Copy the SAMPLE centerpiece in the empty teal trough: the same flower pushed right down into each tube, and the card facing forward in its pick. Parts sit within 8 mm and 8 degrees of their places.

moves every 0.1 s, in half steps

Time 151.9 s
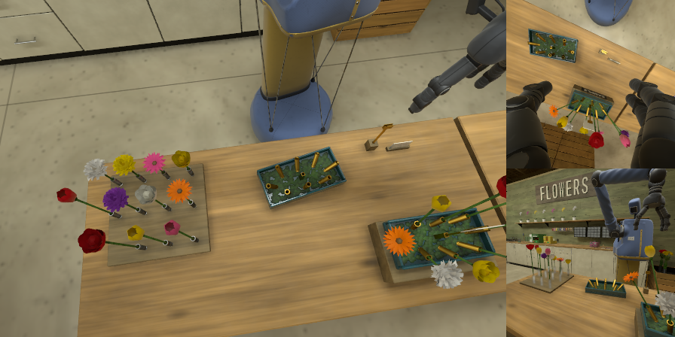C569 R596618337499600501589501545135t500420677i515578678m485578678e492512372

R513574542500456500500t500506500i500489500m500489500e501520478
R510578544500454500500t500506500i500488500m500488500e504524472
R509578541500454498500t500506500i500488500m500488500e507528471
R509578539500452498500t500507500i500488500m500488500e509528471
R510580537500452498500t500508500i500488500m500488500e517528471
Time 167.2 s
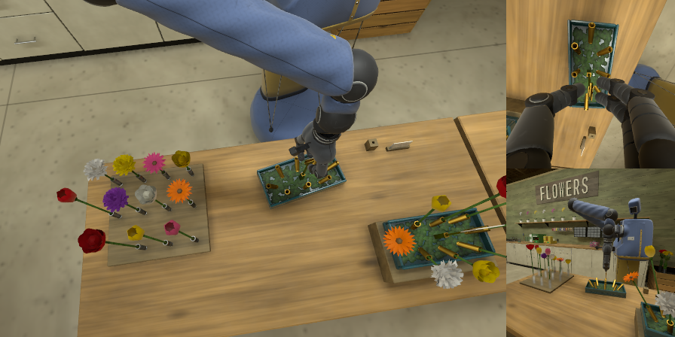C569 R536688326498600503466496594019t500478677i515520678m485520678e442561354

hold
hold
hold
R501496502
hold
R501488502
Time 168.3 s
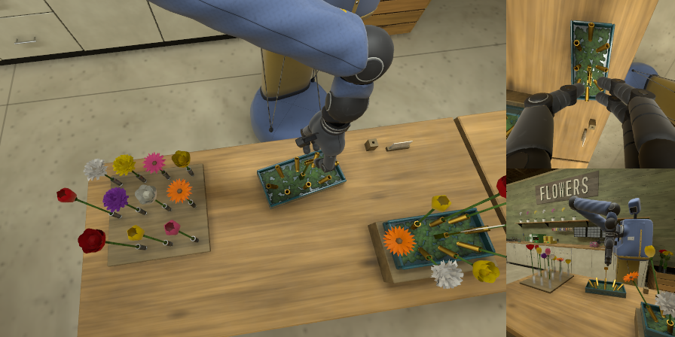C569 R538678327498600503467497594020t500478677i515520678m485521678e443557356

R583482524500504500500e567476477
R596492529500504500500e575484470
R599504532500506500500e582496466
R599514532499506498500e582504466
R595518531499506498500e582506468
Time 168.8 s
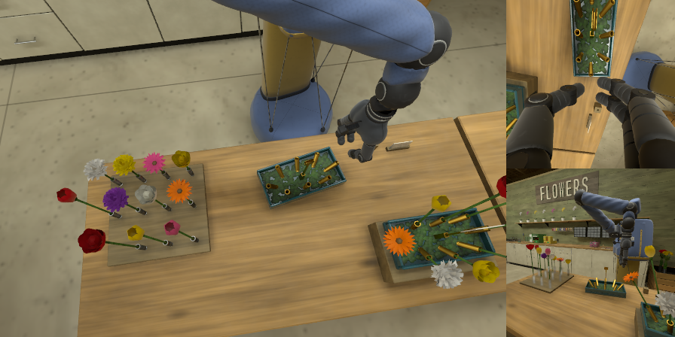C569 R563678334497600502472497596020t500478677i515520678m485521678e466552348

R597520531499506498500e585510469
R595522531499506498500e585514471
R597526533500506498500e585520471
R595528535501506496500e586522475
R593530534499506498500e585524479
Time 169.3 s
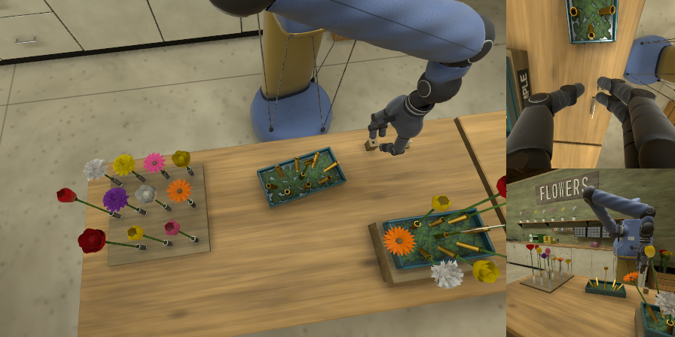C569 R593686343498600502478498598020t500478677i515520678m485521678e493554340

R590532536499506498500e589526482
R590534536499506498500e588530484
R590538538499506498500e588532486
R585544539499506498500e587538488
R578550537499506498500e582542491
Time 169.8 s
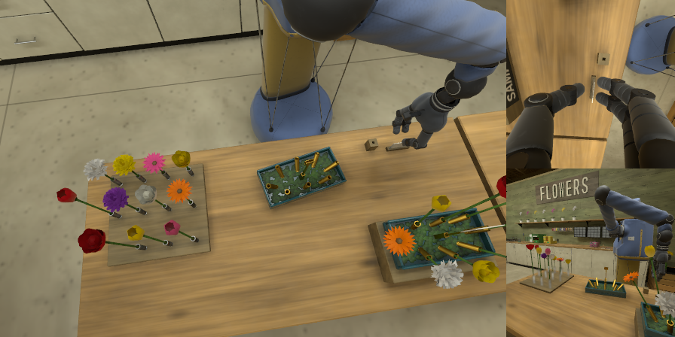C569 R617698353499600501484499599020t500478677i515520678m485521678e520562337

R568556535
R551548528499502498500
R527530517
R508512508
R503504505
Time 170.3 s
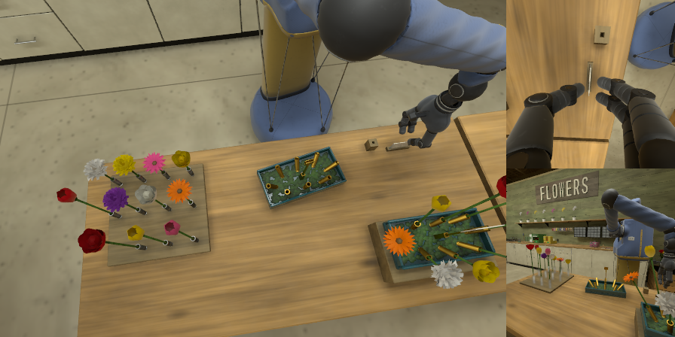C569 R627708357500600500486500599020t500478677i515520678m485521678e534570335

hold
hold
R502516500
R504534501
R504542501
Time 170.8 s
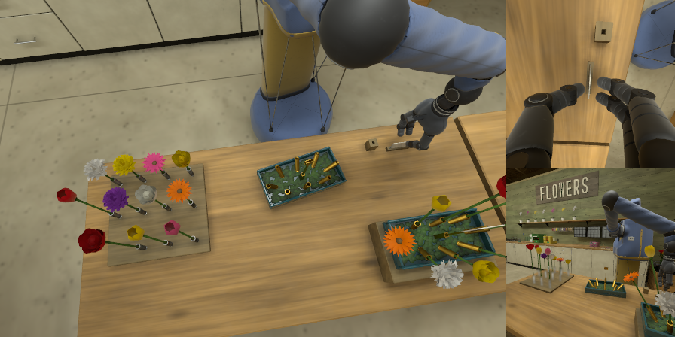C569 R627713357500600500486500599020t500478677i515520678m485521678e535573335

R504542499e512530493
R504540499e514526495
R504534501
R501520502
hold
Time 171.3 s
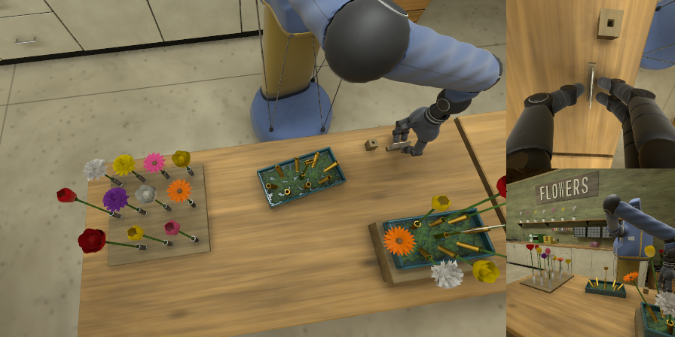C569 R628722357500600500486500599020t500478677i515520678m485521678e538580333

hold
Rt500505500i500496500m500496500
Ri500495500m500495500
Rt500505500i500495500m500495500
Rt500505500i500495500m500495500
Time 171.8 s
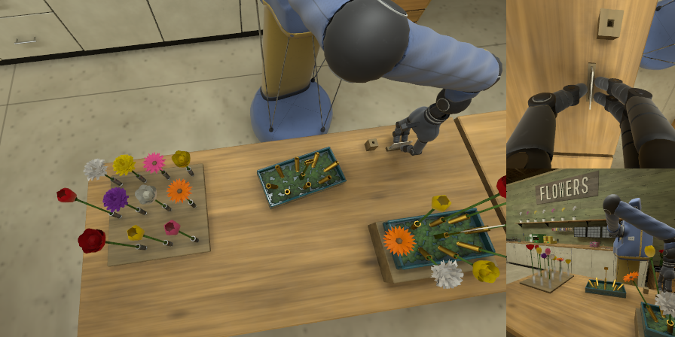C569 R628722357500600500486500599010t500483677i515516678m485516678e538580333

Rt500505500i500495500m500495500
Rt500505500i500495500m500495500
Rt500505500i500495500m500494500
Rt500505500i500495500m500494500
Rt500503499i500498499m500498499
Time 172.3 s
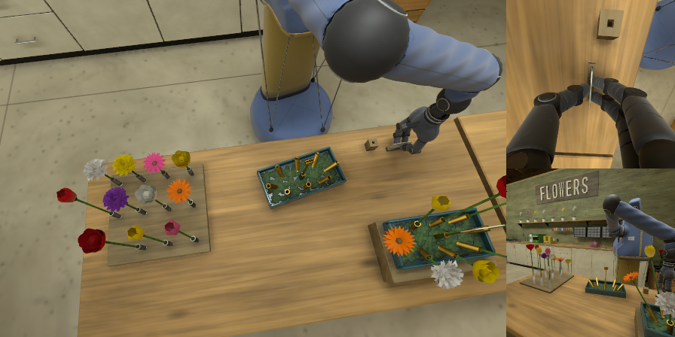C569 R628722357500600500486500599000t500489678i515510679m485510679e538580333

Rt500506496i500496497m500496497
R500494502t500510495i500493496m500493496
R500472502t500509496
R501448502t500509496
R501440502
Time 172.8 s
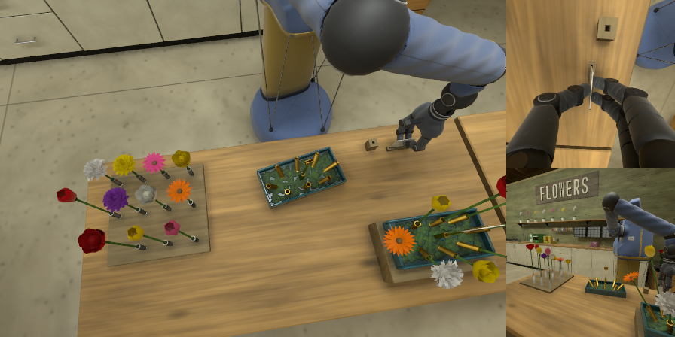C569 R628714357500600500486500599000t500490676i515510678m485510678e536576334

R501446502
R501466502
hold
hold
hold
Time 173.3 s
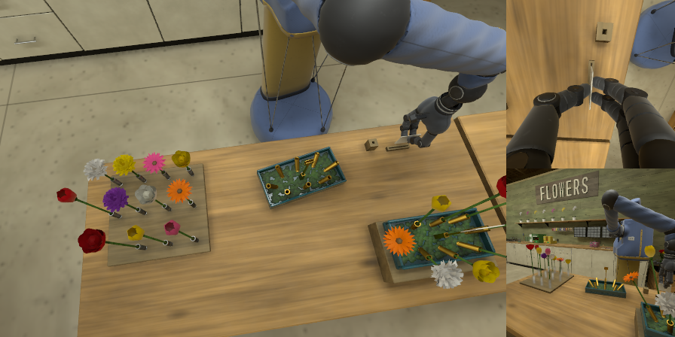C569 R628709357500600500486500599000t500490676i515510678m485510678e535572335

R484472496e479480503
R465446492e454460505
R444434487502498500500e431454506
R430436483502496500500e417462505
R423442480501494502500e408466505
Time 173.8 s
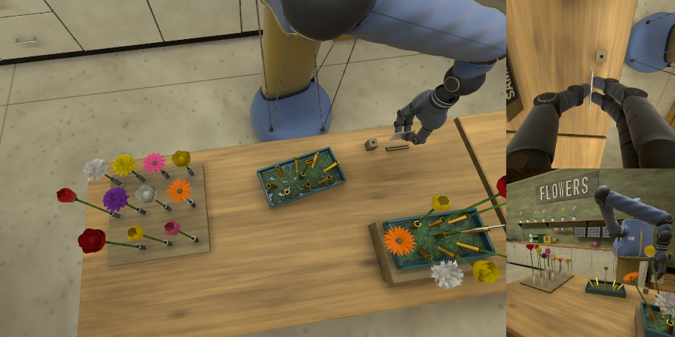C569 R614695353500600500484500599000t500490676i515510678m485510678e520562337

R419448479501494502500e407468509
R415452478501494502500e405472512
R413454477501492502500e402476514
R413456475501492502500e402480516
R413458475501492502500e405482521
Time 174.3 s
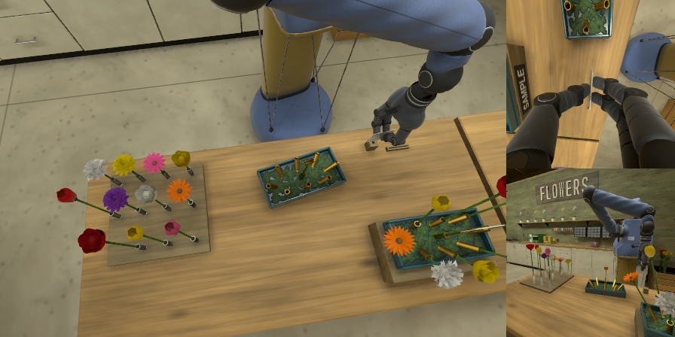C569 R592683347500600502478499597000t500490676i515510678m485510678e493553341

R411460475501492502500e402484524
R411460475501494502500e405488527
R411464475501494502500e407492527
R411466475501492502500e411496530
R412466473501494502500e412498533
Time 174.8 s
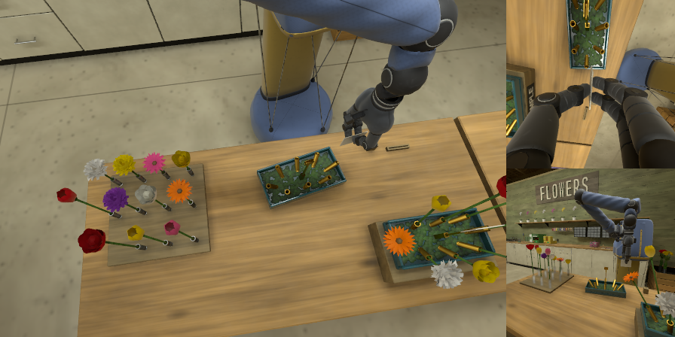C569 R567673339500600503471497596000t500490676i515510678m485510678e465550349

R410470473501496502500e414502533
R408476472500496502500e416506536
R408484472e420512535
R416496474e430520529
R429506477e444524520
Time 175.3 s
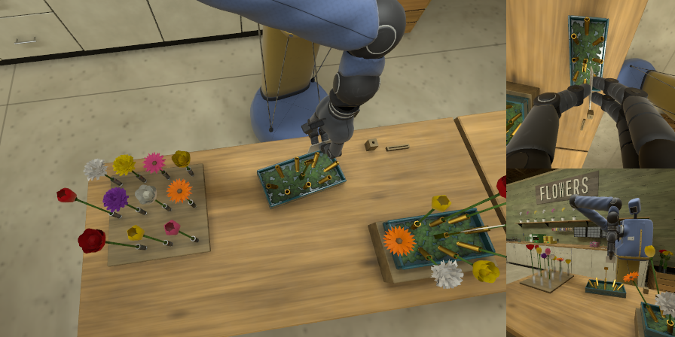C569 R539669331500600504468496595000t500490676i515510678m485510678e442552359

R456510486e467520511
R481508493
R496502499
hold
hold
